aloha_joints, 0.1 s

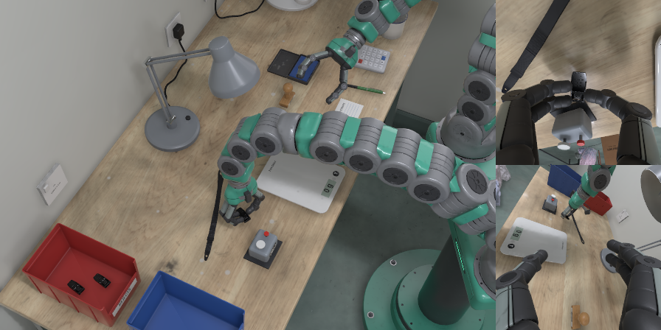R joints 46 3 26 36 20 11 -60, 500 -286 235, 67 58 -46, 73 -41 55, 89, tips 0 -56 146, 12 50 147, -12 50 147. L joints -18 20 -2 11 -4 28 54, 711 -4 32, -6 14 -99, -86 -51 -2, 15, tips 0 16 129, 12 -16 130, -12 -16 130. Camera 728 848 1502, -2 -57 -82, -100 5 -1
[-0.313, 0.357, -0.042, 0.184, -0.067, 0.481, 0.936, 0.12, 0.000, 0.016, 0.129, 0.012, -0.016, 0.130, -0.012, -0.016, 0.130, 0.804, 0.046, 0.456, 0.621, 0.350, 0.190, -1.046, 0.71, 0.000, -0.056, 0.146, 0.012, 0.050, 0.147, -0.012, 0.050, 0.147]

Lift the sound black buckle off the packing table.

[-0.310, 0.324, -0.036, 0.210, -0.068, 0.460, 1.013, 0.00, 0.000, 0.013, 0.127, 0.012, -0.012, 0.129, -0.012, -0.012, 0.129, 0.662, 0.010, 0.420, 0.630, 0.296, 0.142, -1.094, 0.58, 0.000, -0.049, 0.146, 0.012, 0.039, 0.147, -0.012, 0.039, 0.147]
